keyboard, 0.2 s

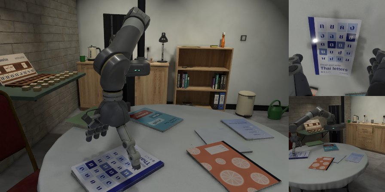R -95 357 575, -1 100 2, -68 -2 73, 152, tips 0 -112 162, 30 110 165, 0 110 165, -30 110 165. Base. Camera 434, 1 29 96, 100 -2 0

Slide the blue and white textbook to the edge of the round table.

> d3 f20 s7
